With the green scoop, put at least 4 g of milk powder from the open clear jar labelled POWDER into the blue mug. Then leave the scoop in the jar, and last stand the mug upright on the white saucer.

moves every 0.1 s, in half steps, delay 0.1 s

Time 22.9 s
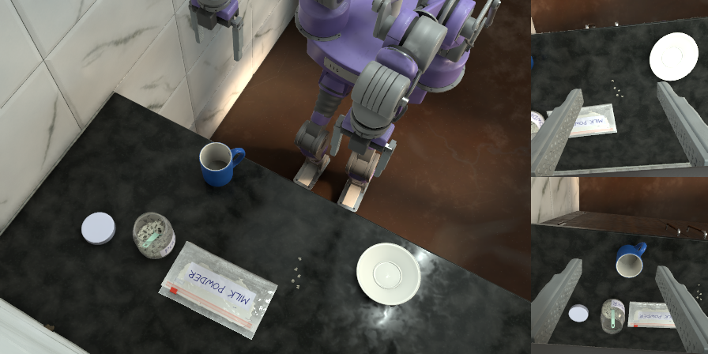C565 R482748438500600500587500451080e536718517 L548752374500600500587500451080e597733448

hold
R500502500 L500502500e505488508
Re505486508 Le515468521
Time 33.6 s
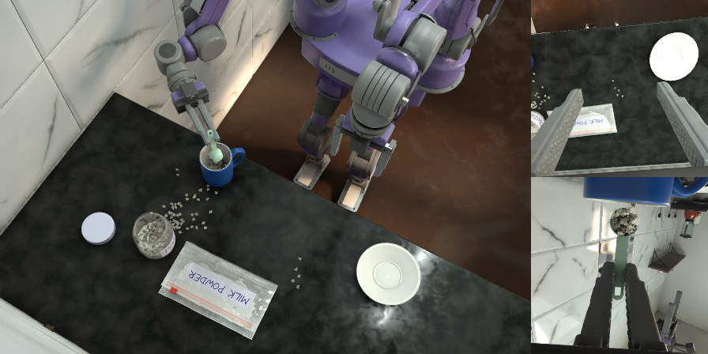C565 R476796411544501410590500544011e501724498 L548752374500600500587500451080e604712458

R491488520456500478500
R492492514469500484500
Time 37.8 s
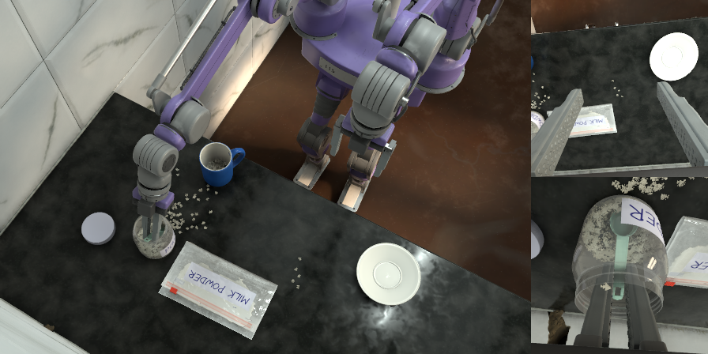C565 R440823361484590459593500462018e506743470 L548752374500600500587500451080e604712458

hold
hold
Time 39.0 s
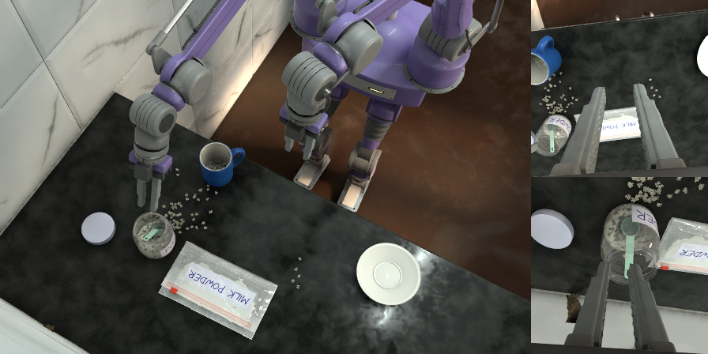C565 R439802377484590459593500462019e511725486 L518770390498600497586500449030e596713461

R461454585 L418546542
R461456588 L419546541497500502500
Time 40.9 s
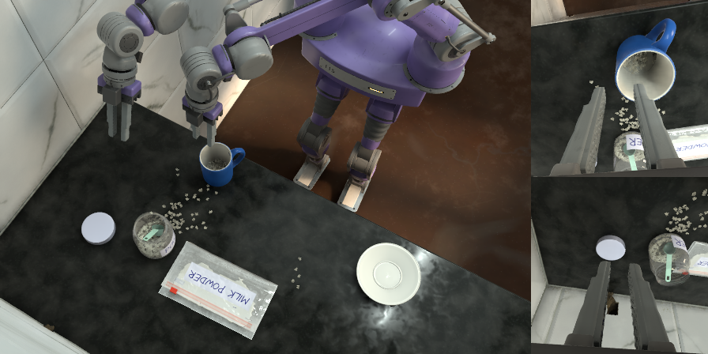C565 R425786408484590459593500462019e514717500 L470805415494599491585500447030e569729460

L498542497
L497546495
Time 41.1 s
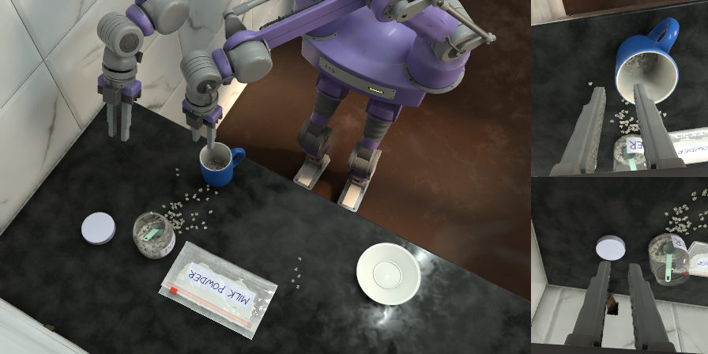C565 R425786408484590459593500462019e514717500 L470809415494599491585500447030e568730460

L497544495
L498536497
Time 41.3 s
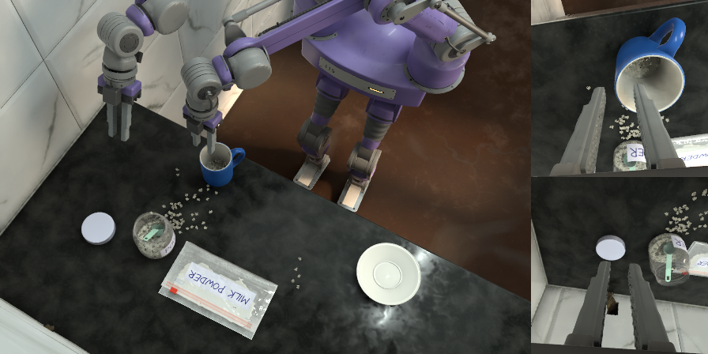C565 R425786408484590459593500462019e514717500 L469814414494599491585500447030e566731459

L499526498
L499514498
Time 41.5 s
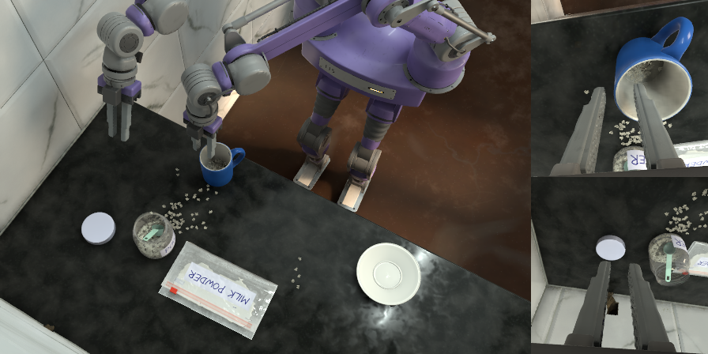C565 R425786408484590459593500462019e514717500 L469818414494599491585500447030e566732459

L500508500
hold
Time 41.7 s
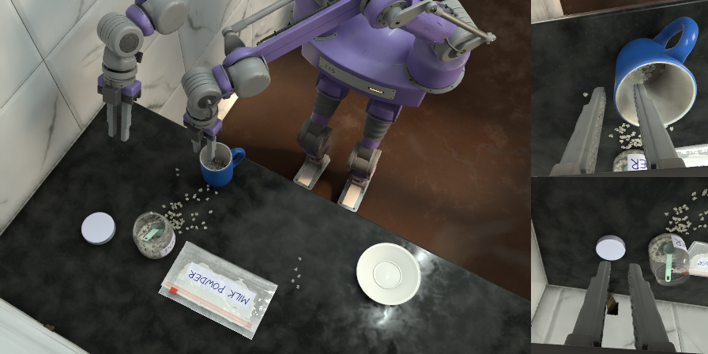C565 R425786408484590459593500462019e514717500 L469819414494599491585500447030e565732459

hold
L500498500498500501470
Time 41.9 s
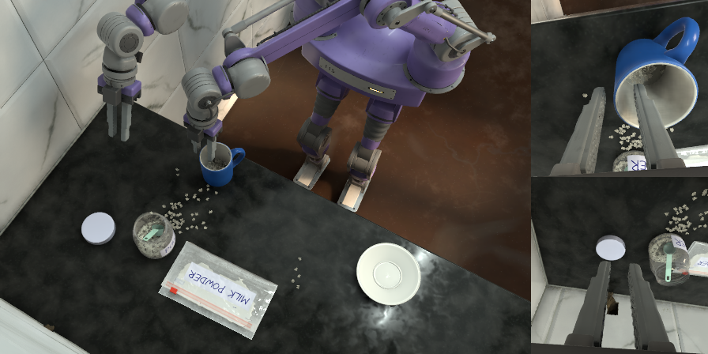C565 R425786408484590459593500462019e514717500 L469819414494599491585500447030e565732459

hold
L500500500500500500500
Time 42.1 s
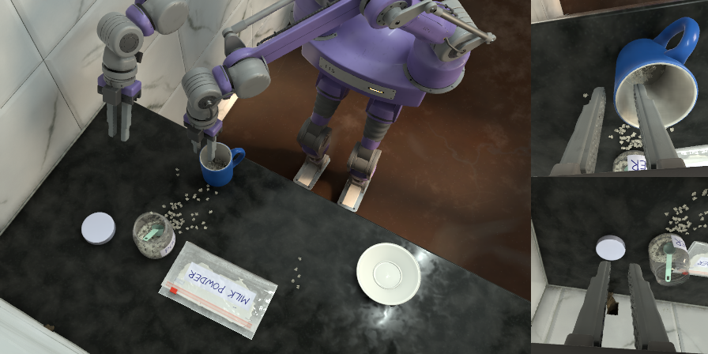C565 R425786408484590459593500462019e514717500 L469819414494599491585500447029e566732459

hold
hold
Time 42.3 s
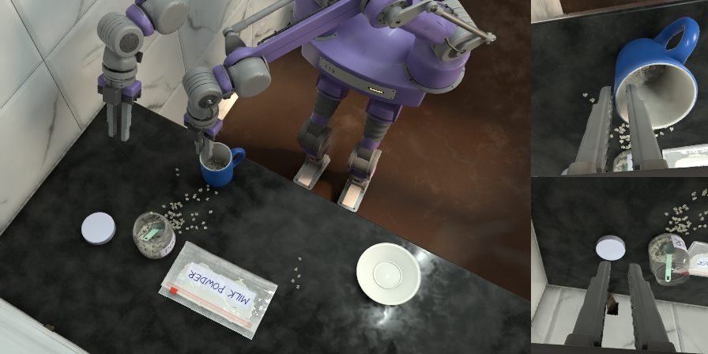C565 R425786408484590459593500462019e514717500 L469819414494599491585500447006e566732459

hold
hold
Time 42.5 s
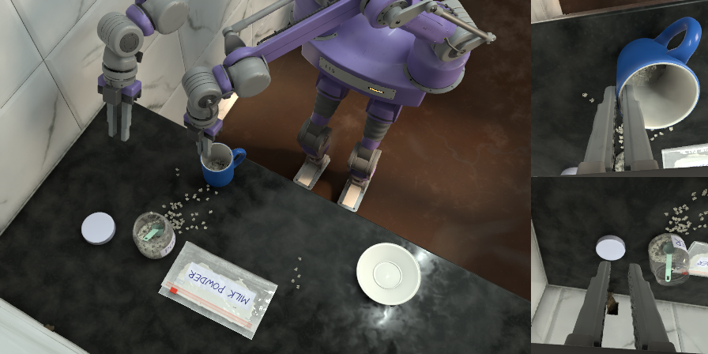C565 R425786408484590459593500462019e514717500 L469819414495599491585500447005e566732459

hold
L500498500
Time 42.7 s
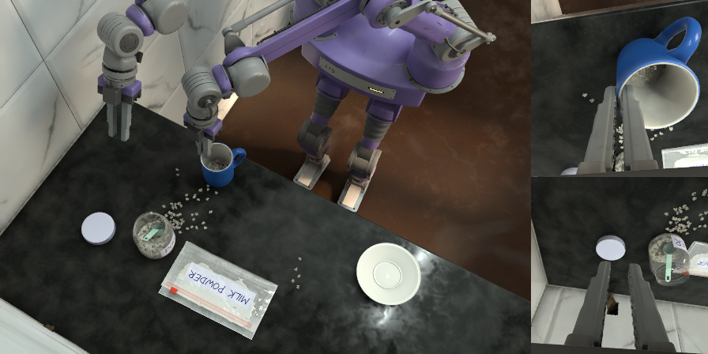C565 R425786408484590459593500462019e514717500 L469819414495599490585499447005e566732459

L498490501
L500480500
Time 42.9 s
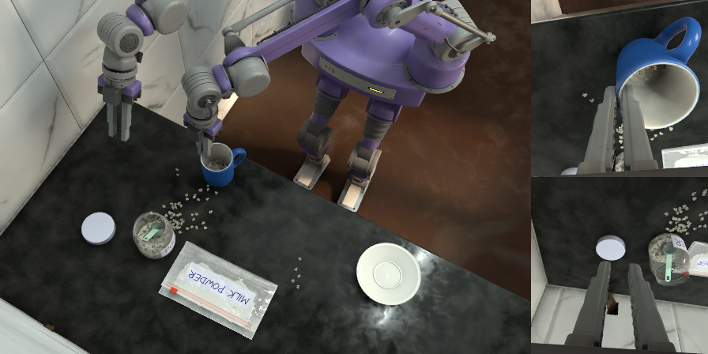C565 R425786408484590459593500462019e514717500 L469819414494599491585500447005e566732459

L502470499
L503468498
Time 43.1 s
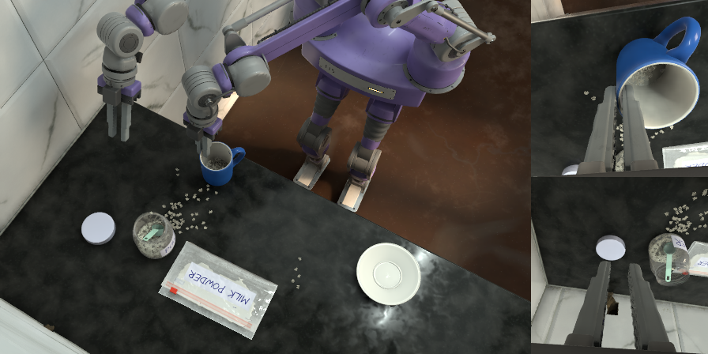C565 R425786407484590459593500462019e514717500 L469816414494599491585501447005e567731459

L510472494
L527482483
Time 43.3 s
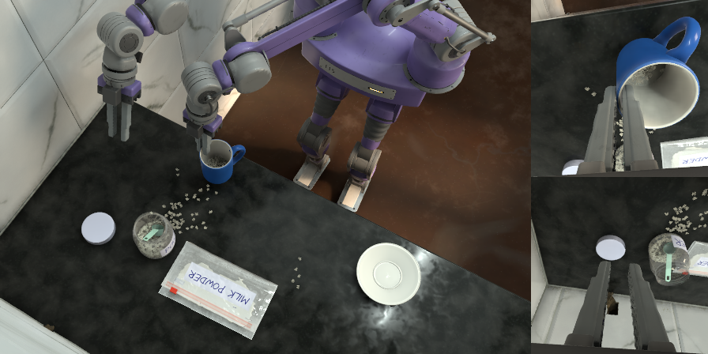C565 R425786408484590459593500462019e514717500 L470813414494599491585500447005e568730459

L544488472
L560492460
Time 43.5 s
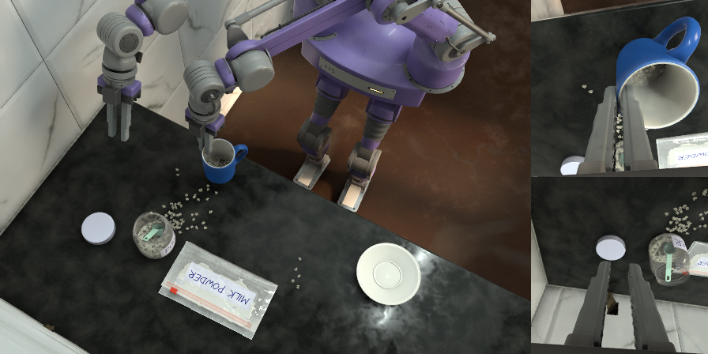C565 R425786408484590459593500462019e514717500 L473811411494599491585500447005e571727459

L570496454
L578498451
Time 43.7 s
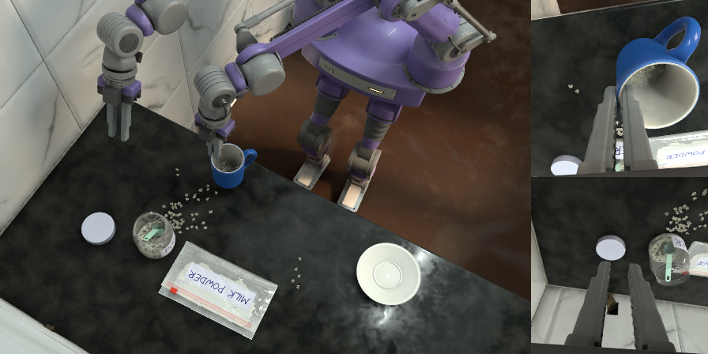C565 R425786408484590459593500462019e514717500 L480811406494599491585501447005e576724458

L581498449501500497500
L584496445
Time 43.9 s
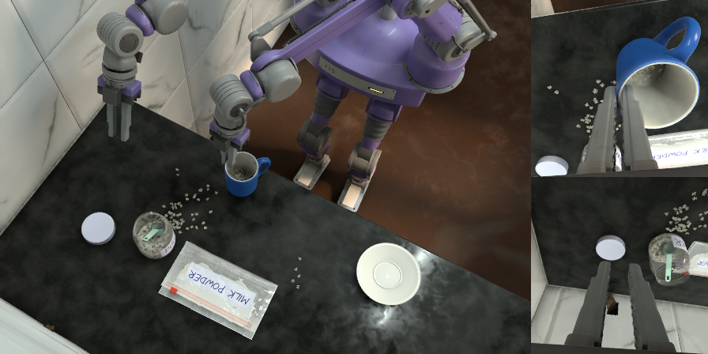C565 R425786408484590459593500462019e514717500 L489811401494599491585501447005e580722457

L586498441
L589498442
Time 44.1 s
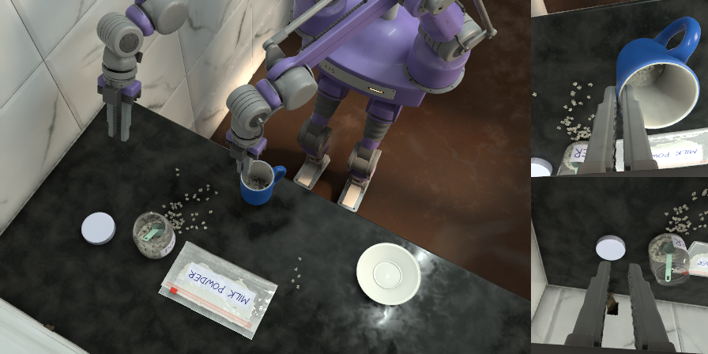C565 R425786408484590459593500462019e514717500 L496811396494599492585501447005e583720457

L589498442
L589498442
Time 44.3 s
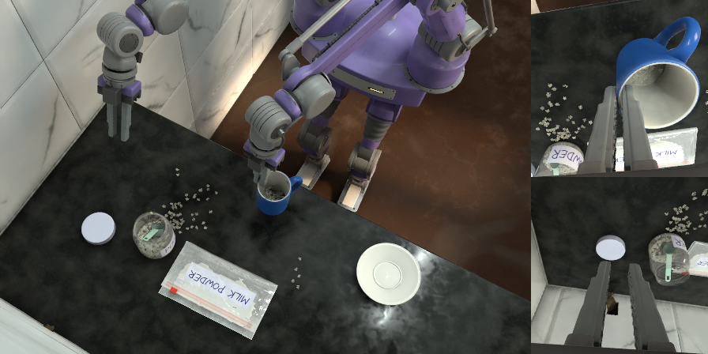C565 R425786407484590459593500462019e514717500 L508811388494599492585501447005e589717456

L590498441
L590498441
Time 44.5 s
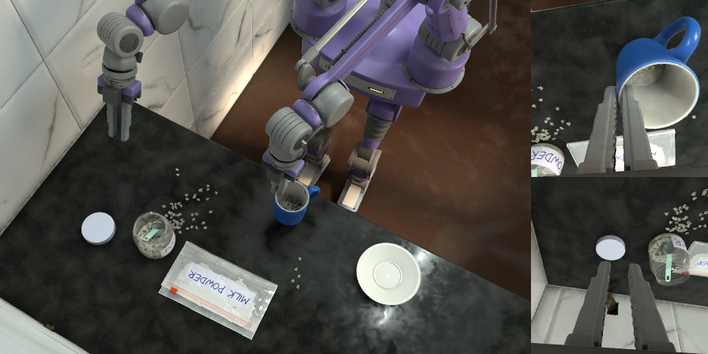C565 R425786408484590459593500462019e514717500 L518811382494599492585501447005e593716455

L589498442
L589498442
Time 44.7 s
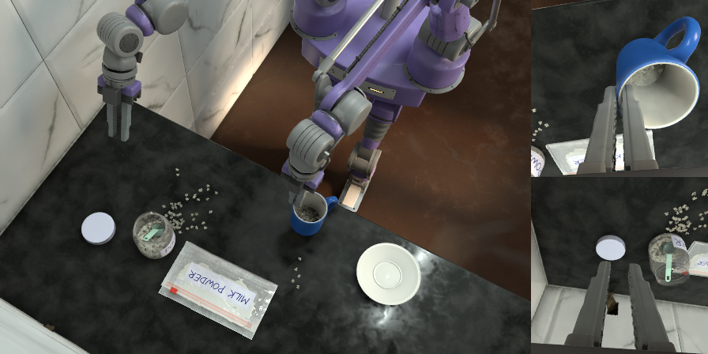C565 R425786408484590459593500462019e514717500 L528811375494599492585501447005e597715454

L589498442
L587498443
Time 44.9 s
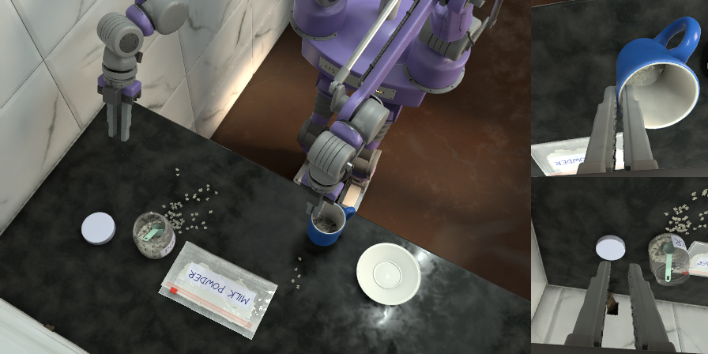C565 R425786408484590459593500462019e514717500 L538811368494599492585501447005e600715453

L585498444
L582498446
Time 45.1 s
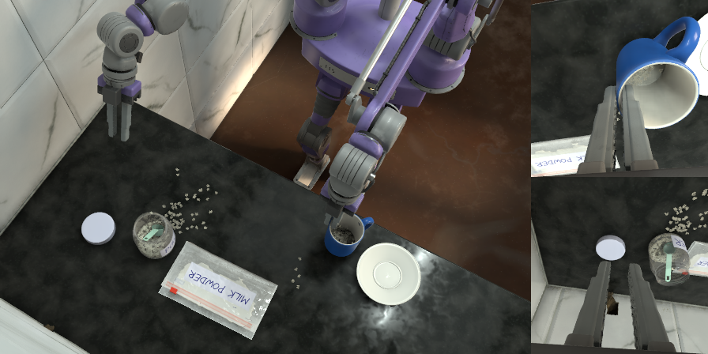C565 R425786408484590459593500462019e514717500 L548811362494599492585501447005e602715451

L579498448
L572500453
